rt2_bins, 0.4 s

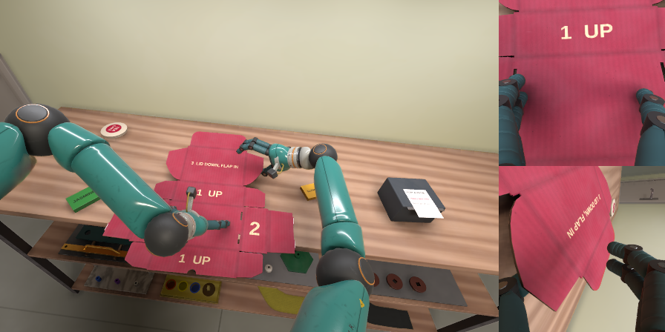R 706 -83 72, 15 89 -42, 2 42 91, 60, tips 0 -39 146, 12 38 146, -12 38 146. L 489 -10 21, 63 10 -77, 11 -99 -4, 126, tips 0 75 145, 12 -74 147, -12 -75 147. Base. Camera 169 -205 578, 70 15 -70, 26 -96 6

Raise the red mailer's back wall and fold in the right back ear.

0 103 124 162 127 86 161 134 128 128 128 128 128 128 128 128 128 128 128 124 128 128 128 0 128 128 128 128 128 128 128 128 128 128 128 128
